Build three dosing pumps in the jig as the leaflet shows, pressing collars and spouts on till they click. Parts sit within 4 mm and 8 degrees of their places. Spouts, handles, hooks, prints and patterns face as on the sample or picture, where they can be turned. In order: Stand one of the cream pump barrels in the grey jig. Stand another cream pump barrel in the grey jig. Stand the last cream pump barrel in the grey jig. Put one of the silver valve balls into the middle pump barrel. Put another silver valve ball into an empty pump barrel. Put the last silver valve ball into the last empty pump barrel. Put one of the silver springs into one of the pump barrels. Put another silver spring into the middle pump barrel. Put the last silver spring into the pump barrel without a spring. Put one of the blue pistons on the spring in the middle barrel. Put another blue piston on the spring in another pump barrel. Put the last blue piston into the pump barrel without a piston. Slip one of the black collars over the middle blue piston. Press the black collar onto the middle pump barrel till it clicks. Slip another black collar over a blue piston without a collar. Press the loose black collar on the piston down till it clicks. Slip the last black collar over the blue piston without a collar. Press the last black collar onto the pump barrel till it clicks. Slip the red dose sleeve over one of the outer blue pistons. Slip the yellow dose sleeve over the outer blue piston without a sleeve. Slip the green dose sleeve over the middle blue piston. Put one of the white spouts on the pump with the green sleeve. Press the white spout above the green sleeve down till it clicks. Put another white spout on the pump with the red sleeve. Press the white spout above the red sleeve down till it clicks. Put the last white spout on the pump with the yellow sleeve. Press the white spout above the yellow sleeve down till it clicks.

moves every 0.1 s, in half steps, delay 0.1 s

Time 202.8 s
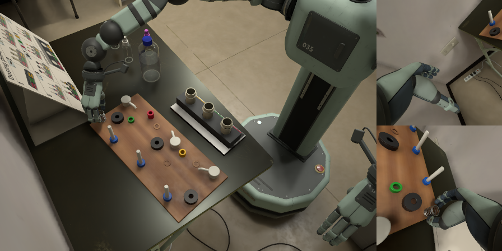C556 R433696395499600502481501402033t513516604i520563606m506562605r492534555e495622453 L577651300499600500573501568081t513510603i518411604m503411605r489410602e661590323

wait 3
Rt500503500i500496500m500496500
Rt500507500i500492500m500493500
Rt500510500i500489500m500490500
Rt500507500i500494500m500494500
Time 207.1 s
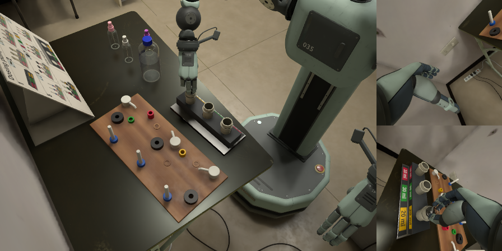C556 R504679409501600501497501400018t513523605i520553606m505553606r492535550e508607499 L577651300499600500573501568081t513510603i518411604m503411605r489410602e661590323

hold
Rt501505499i499497499m500497499
Rt500502500i500499500m500499500
R502500501t500499500i500501500m500501500
hold
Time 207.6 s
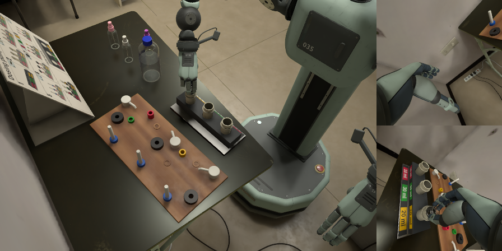C556 R505679409501600501497501400019t513522605i520553606m505554606r492535550e508607499 L577651300499600500573501568081t513510603i518411604m503411605r489410602e661590323

Rt500499500i500501500m500501500
Ri500501500m500501500
Rt500497500i500503500m500503500
Rt500494500i500508500m500507500r500500502
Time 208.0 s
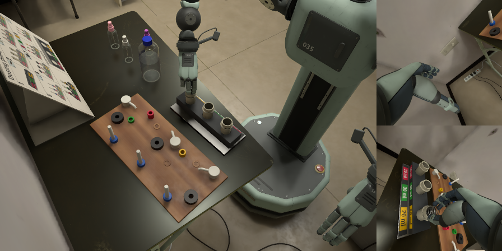C556 R505679409501600501497501400022t513520605i520555606m505556606r492535550e508607499 L577651300499600500573501568081t513510603i518411604m503411605r489410602e661590323

Rt500496499i500507499r500499504
Rt500499499i500504499m500504499r500499504
Rm500501499r500499503
Rr500500502
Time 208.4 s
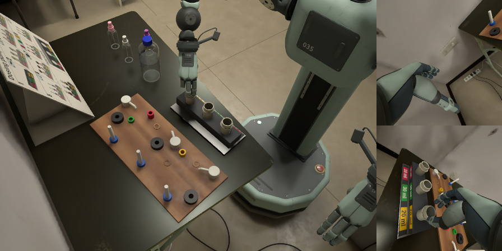C556 R505679409501600501497501400031t513517604i520561605m505561605r492534554e508607499 L577651300499600500573501568081t513510603i518411604m503411605r489410602e661590323

R500496500
R498488496
R493480487
R477482464
R460490441
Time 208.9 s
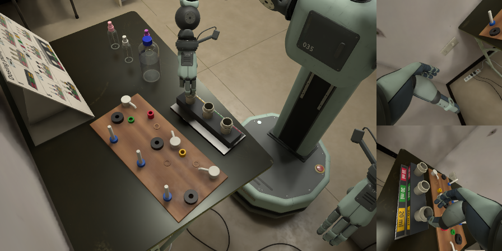C556 R503677408501600501497501400031t513517604i520561605m505561605r492534555e507605497 L577651300499600500573501568081t513510603i518411604m503411605r489410602e661590323

R450496425
R446496417
R446496417e483486405
R446496417e486496408
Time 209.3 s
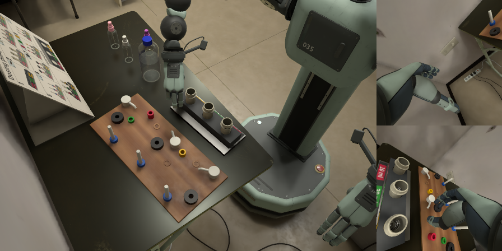C556 R491675390501600501497501400031t513517604i520561605m505561605r492534555e502597475 L577651300499600500573501568081t513510603i518411604m503411605r489410602e661590323

R446496420500502503500e490502406
R445494418
R443494417
R443496417
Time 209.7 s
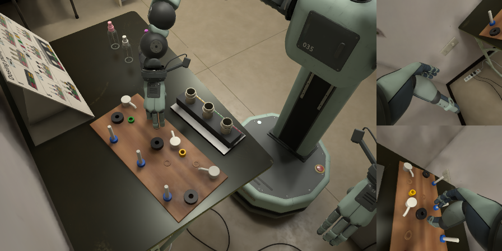C556 R479675373500600502497502400031t513517604i520561605m505561605r492534555e501597455 L577651300499600500573501568081t513510603i518411604m503411605r489410602e661590323

R447498425
R455500434
R471510457
R485520480
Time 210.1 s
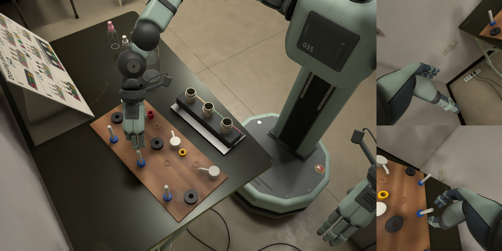C556 R469675357500600502497502400031t513517604i520561605m505561605r492534555e502603439 L577651300499600500573501568081t513510603i518411604m503411605r489410602e661590323

R495516496
hold
R500498503
hold
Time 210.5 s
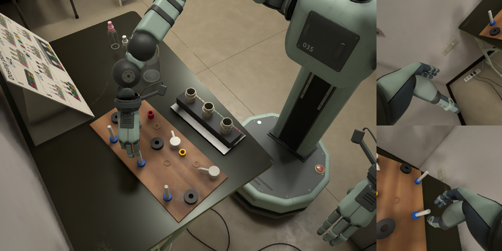C556 R468678355500600501497501400031t513517604i520561605m505561605r492534555e502605437 L577651300499600500573501568081t513510603i518411604m503411605r489410602e661590323

hold
hold
R499498504
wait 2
R500500503
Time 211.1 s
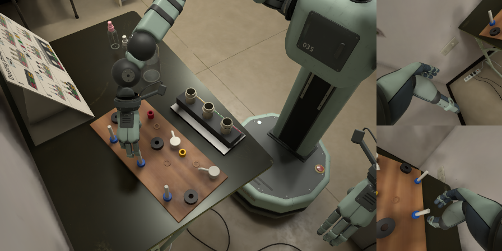C556 R467678356500600501497501400031t513517604i520561605m505561605r492534555e502605438 L577651300499600500573501568081t513510603i518411604m503411605r489410602e661590323

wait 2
R504512498t500503500i500497500m500497500
R507528495t500504500i500496500m500495500
R505542497502498501500t500501500i500498500m500498500
R502546501t500506499i499497499m500498499
